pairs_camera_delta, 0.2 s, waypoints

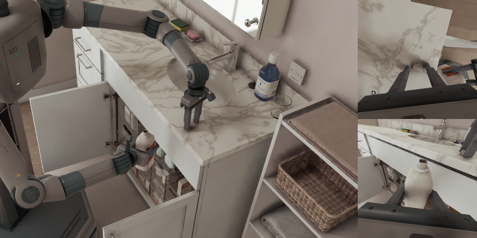R -139 117 1821, 31 -20 93, 92 31 -25, 66. L 54 21 1787, -8 76 65, -63 47 -62, 56. Camera 1950, 8 -75 -65

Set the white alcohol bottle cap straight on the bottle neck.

R: position x=+0 y=-1 z=+0 rotation rx=+0.0 ry=-0.6 rz=-0.4 grip=-3 | L: position x=+0 y=+1 z=+1 rotation rx=-0.1 ry=+0.3 rz=+0.5
